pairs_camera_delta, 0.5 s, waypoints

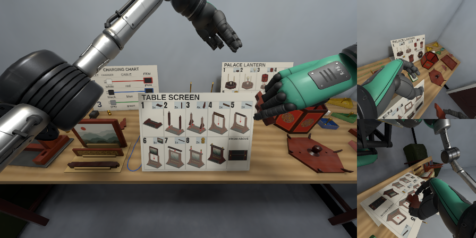R 212 -12 301, -9 34 94, -95 25 -18, 26, tips 15 18 125, 15 73 125, 6 45 63, -10 43 56, -22 42 51. L 164 -213 367, 65 76 5, -42 41 -81, 33, tips 15 -23 124, 24 -71 125, 6 -70 125, -10 -40 66, -22 -39 59. Base. Head 0 30. Camera 1277, 0 -78 -63

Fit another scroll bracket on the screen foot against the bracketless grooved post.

R: position x=-22 y=-70 z=+31 rotation rx=+4.9 ry=-1.9 rz=-1.6 grip=-15 thumb thumb_x=+1 thumb_y=+18 thumb_z=-3 index index_x=+2 index_y=-16 index_z=-4 middle middle_x=+0 middle_y=+0 middle_z=+0 ring ring_x=+0 ring_y=+0 ring_z=+0 little little_x=+0 little_y=+0 little_z=+0 | L: position x=+0 y=+0 z=+1 rotation rx=-0.1 ry=+0.0 rz=+0.0 grip=+1 thumb thumb_x=+0 thumb_y=+1 thumb_z=+0 index index_x=+0 index_y=-1 index_z=+0 ring ring_x=+0 ring_y=+0 ring_z=+0 little little_x=+0 little_y=+0 little_z=-1 | base forward=+0 left=+0 turn_left=+0.0
